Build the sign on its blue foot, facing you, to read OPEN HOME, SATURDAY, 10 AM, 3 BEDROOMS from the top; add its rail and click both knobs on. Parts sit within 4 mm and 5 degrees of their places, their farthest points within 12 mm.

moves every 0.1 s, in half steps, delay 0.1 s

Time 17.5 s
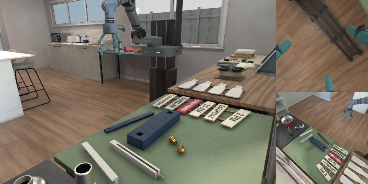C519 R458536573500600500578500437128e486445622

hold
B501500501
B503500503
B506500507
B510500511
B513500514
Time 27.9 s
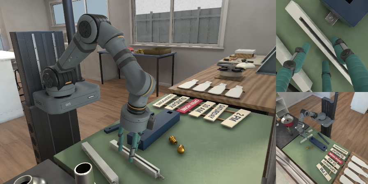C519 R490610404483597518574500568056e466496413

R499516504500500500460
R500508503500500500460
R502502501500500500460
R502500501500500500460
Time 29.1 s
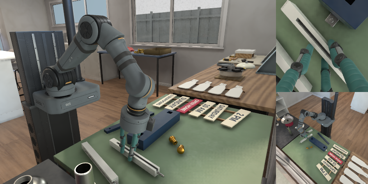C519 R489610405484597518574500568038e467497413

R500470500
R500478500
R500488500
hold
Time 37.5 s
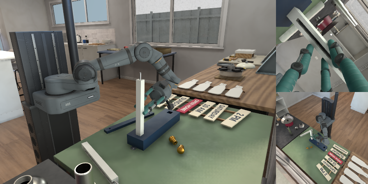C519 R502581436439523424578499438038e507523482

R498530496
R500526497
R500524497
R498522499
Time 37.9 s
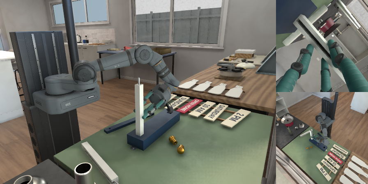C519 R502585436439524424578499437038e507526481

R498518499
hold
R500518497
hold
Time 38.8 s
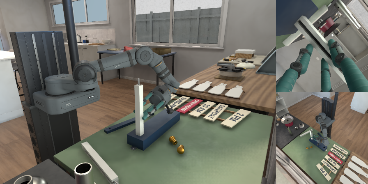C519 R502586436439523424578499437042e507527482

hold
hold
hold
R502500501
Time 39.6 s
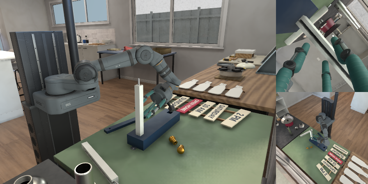C519 R504585439439524425578499437056e508526483

R528488544504498501500
R515492538510496501500
R500496531520492498500
R487498528527488496500
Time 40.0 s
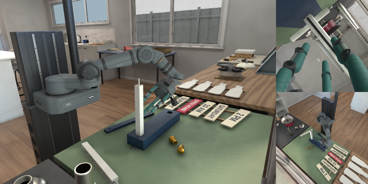C519 R510582448441529425579503439056e509526491

R476500522529486496500
R470502517531484495500
R466500513532482496500
R462498507532482496500
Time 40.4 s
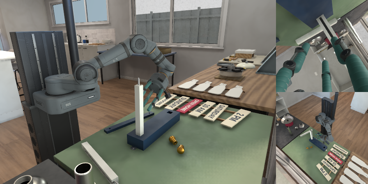C519 R504582453451547426586512450056e500514489

R461498503532482496500
R459496499531482495500
R458492494531480495500
R456488487529478496500
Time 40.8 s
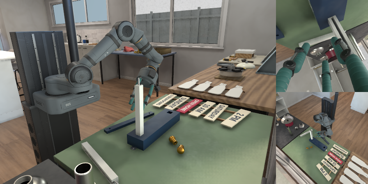C519 R496582453464565433593518468056e485499482

R453484478528478498500
R451480469528478498500
R450476457528478498500
R446474446527476496500
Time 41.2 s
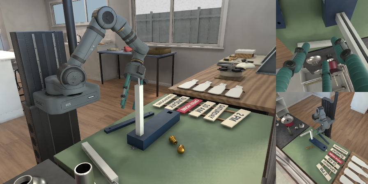C519 R485578448477579443597520489056e465485469

R446478436527476499500
R446482428526476501500
R449494423526476503500
R452506423526476503500
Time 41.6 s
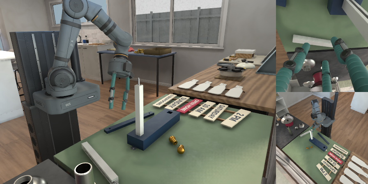C519 R474574434488589456598518512056e441474451

R457522427527476502500
R461534431526474501500
R465546436526474501500
R468556442526474501500
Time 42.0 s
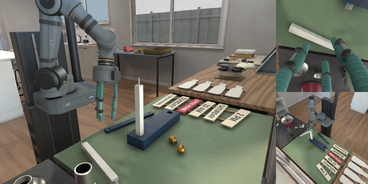C519 R464580418494596473593515533056e424472439

R470564443525474498500
R473568446524474497500
R476568454521478497500
R481564463517480496500
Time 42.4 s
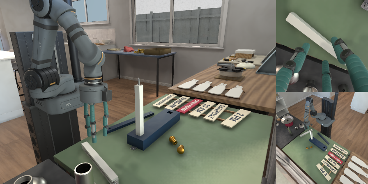C519 R458594406498600492585506552056e424475430

R489550475511486496500
R493532486507492498500
R498516496
hold
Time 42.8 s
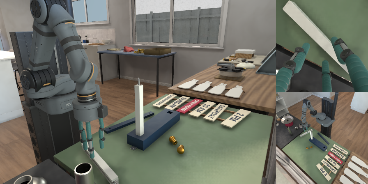C519 R456603402500600500581500559056e428480420

hold
hold
hold
R498516499e500512494
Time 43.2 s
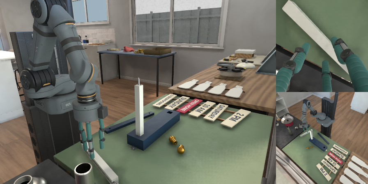C519 R456603402500600500581500559056e429480419

R498530499e510522488
R498538499e524520484
R501538498e523518485
R500534500
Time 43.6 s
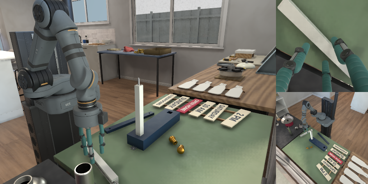C519 R456610402500600500581500559056e431484417

R497526500500500500460
R500516500500500500460
R503508500500500500460
R503502503500500500460
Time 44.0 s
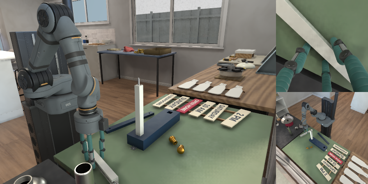C519 R456615402500600500581500559049e435487415

R502500501500500500460
R502500501500498500461
hold
R500500500500500500500
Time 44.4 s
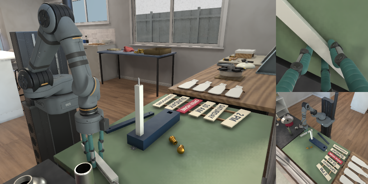C519 R456615402500600500580500560038e435488415

R500498500
R500490500
R500480500
R500470500
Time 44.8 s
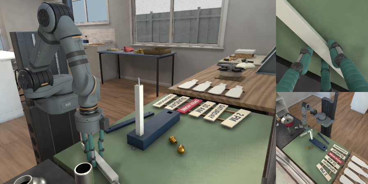C519 R456614402500600500580500560037e435487415

R500464500
R500468500
R500478500
R500490500
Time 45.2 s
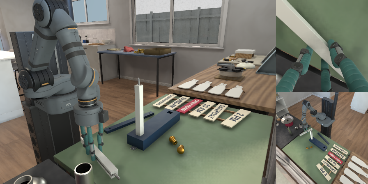C519 R456607402500600500580500560037e431483418

hold
hold
R502484507497502497500
R506466515493504496500
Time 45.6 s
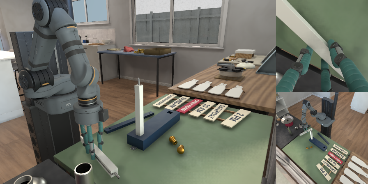C519 R456606402500600500580500559037e430482418

R513446532487504497500
R519432542483506496500
R526422553478508492500
R528420560475510489500
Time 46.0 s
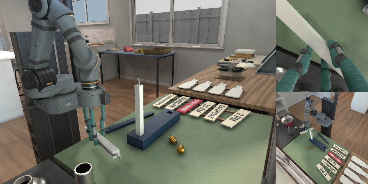C519 R459593409504599488583503556037e423475428

R530418564474510491500
R532420564474510491500
R534422565472510490500
R534422568469508490500e516500519
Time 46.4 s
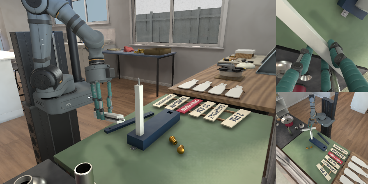C519 R466576422510594468587507549037e412471439

R539424569469506490500
R539428572469504490500
R549434573468500489500
R555442575466498487500
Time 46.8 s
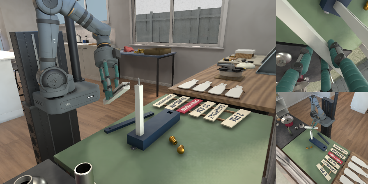C519 R474559437517583447589510544037e419471443

R559456573465492486500
R567470570465486486500
R576488564468482486500
R583504562472480484500
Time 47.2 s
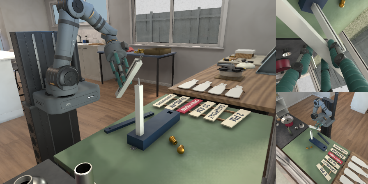C519 R488551452529565430587512547037e434474460

R586516559474478484500
R590524558476476482500
R593530555479476482500
R594534553480476483500
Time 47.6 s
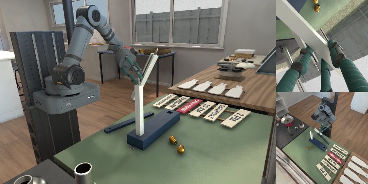C519 R507554465547546425581511557037e447482479

R594538550480476483500
R595542549481476482500
R593544547481476482500
R589546546483478483500
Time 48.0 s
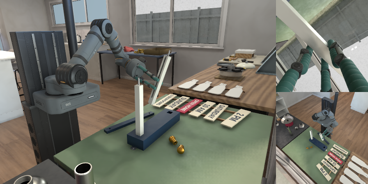C519 R527562475564527428572510568037e458495495

R579544540484480484500
R567542533488482487500
R546536520492486491500
R528528510495492496500
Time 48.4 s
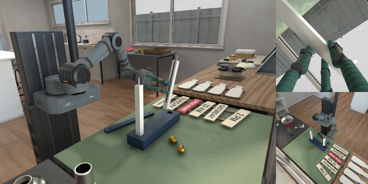C519 R543571484575512435564510576037e468511505

R513516503498496499500
hold
R498500499
hold
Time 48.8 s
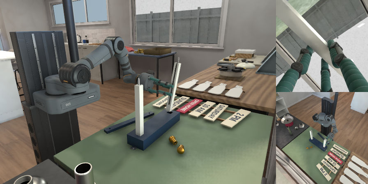C519 R545573485577510437562510578037e470516506

hold
R501506498
R501514498
R503514500
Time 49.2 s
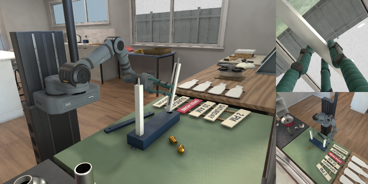C519 R545574485577510437562510577037e470516506

R504510501
R512504502
R517502501
R513506500500500497500
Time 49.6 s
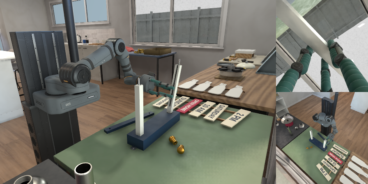C519 R547576485577510437563510577037e471519507

R500512500501500493500
R488520498500498487500
R481522497503498481500
R477534496504500483500
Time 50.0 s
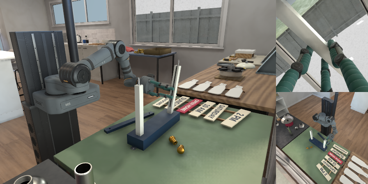C519 R545577485577505437563506578037e472521508

R481544497503500490500
R491550498501500498500
R498550499
R503544500
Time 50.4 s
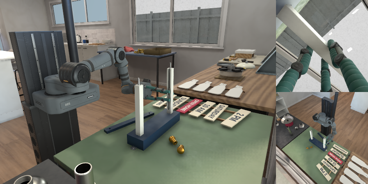C519 R541581484577496437563497577037e471530511

R503542500
R503540500
R503538500
R503538500
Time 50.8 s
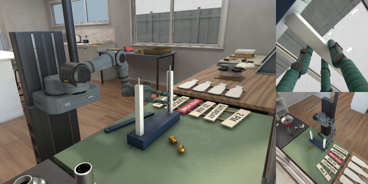C519 R542585484578496437563498578037e472534512

R503536500
R503532500
hold
hold
R501514498
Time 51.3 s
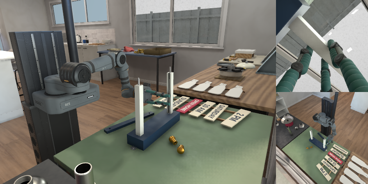C519 R542586484578496437563498578037e472536512

R500504500501502508519
R500500500
hold
hold
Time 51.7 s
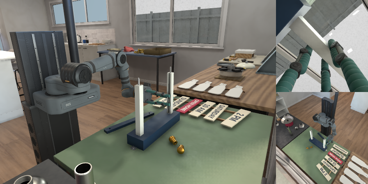C519 R542587484577497437563499577043e472535512

hold
hold
R497502503
R487500510
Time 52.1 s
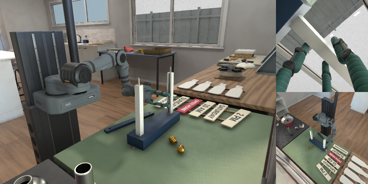C519 R542586484577499436564500577056e472533512

R473500522
R461500530
R456500534
R456502528503502503500
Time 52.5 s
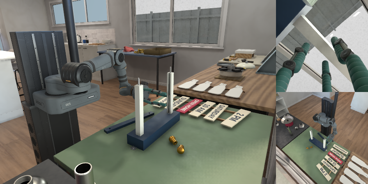C519 R537586488577499437563500577056e468533516

R453502518509504505533
R445500509518508510500
R436500504522510514500
R435498500526512516500
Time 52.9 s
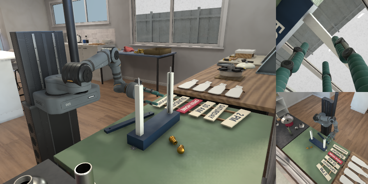C519 R526586493576506435565497576065e460529518

R436498496530516517500
R438498490530518517500
R442496488530516517500
R448496485531516516500
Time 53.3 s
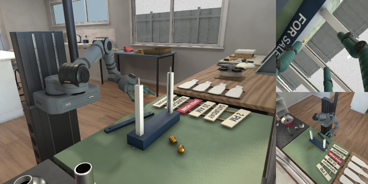C519 R512586492567528431573491568089e452516513

R453494481531516516500
R458494478530516517500e490436447
R464494478528516516500e497434451
R471494478528516513500e500442450
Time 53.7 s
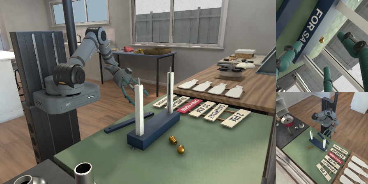C519 R502585489555551434581486557089e448502502

R474496481524514512500
R482498485516510509500
R489498488509506505500
hold
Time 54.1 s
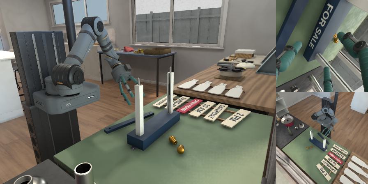C519 R496584485545566440587483546089e447492493

R498500499502502501500
hold
hold
hold
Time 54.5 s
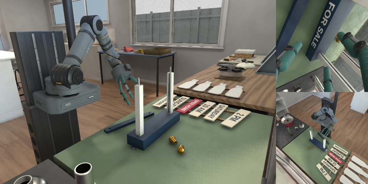C519 R495584484543568441588484544089e446491491

B500503498
B500508495
R502500501 B499515491
B498521488
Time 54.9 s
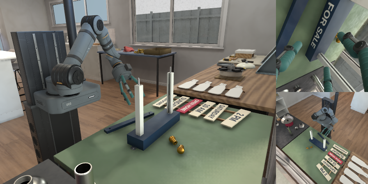C519 R497584484542568440588483544089e448491492

B498526484
B498532481
B497537478
B496543475
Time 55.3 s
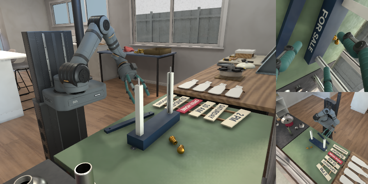C519 R504584489539568438591483539089e454491498

B494548472
B492552469
B491556466
B489560464
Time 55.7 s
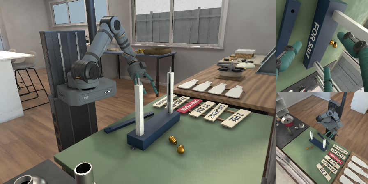C519 R516584497534568435594483531089e467491509

B487563463
B485565462
B482567460
B479569459
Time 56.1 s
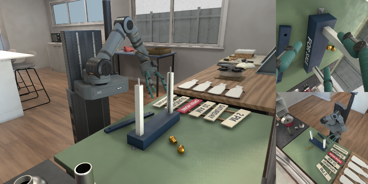C519 R531584507526568432597483520089e483491524

B476570458
B474569458
B472568458
B470567458
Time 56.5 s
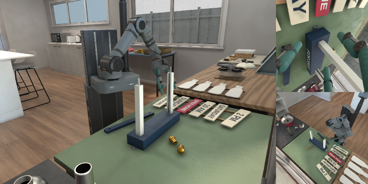C519 R546584520517568429598484508089e501491542

B469565459
B467562460
B466559461
B467556462
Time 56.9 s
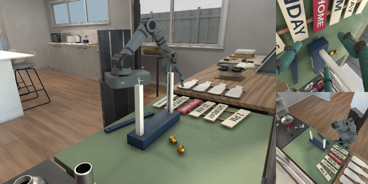C519 R559584532508568427599484496089e518491560

B467552464
B467547467
B469543469
B471539471
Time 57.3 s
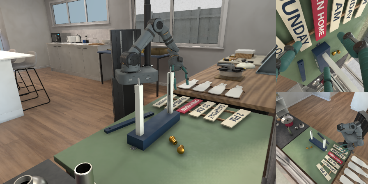C519 R570584544501568427598484486089e532491576

B472534474
B475529478
B479525481
B482520484
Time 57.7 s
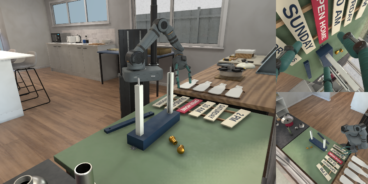C519 R576584552495568427596483478089e542491587

B486515487
B490511491
B494506494
hold
